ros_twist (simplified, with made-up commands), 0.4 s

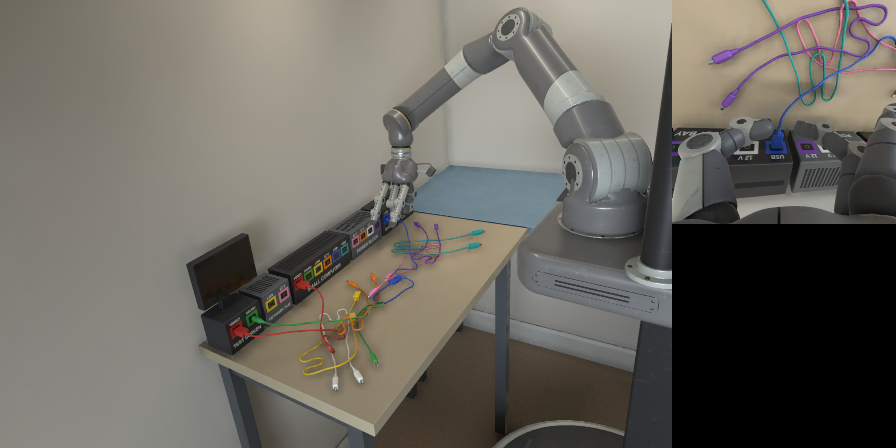R 633 -175 71, -2 16 -99, -15 98 16, 25, tips 0 -25 157, 30 125 157, 0 23 160, -30 124 157. Base. Camera -143 940 653, 63 -67 -40, -76 -64 -13

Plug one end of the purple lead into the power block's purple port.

twist: {linear: {x: -0.094, y: -0.007, z: 0.045}, angular: {x: -0.36, y: -0.06, z: 0.00}}
gripper: {position: 0.023}
thumb: {thumb_x: 0.000, thumb_y: 0.000, thumb_z: 0.000}
index: {index_x: 0.000, index_y: 0.001, index_z: -0.002}
middle: {middle_x: 0.000, middle_y: 0.000, middle_z: 0.000}
ring: {ring_x: 0.000, ring_y: 0.000, ring_z: 0.000}
cmd_vel: {linear: {x: 0.000, y: 0.000}, angular: {z: 0.000}}
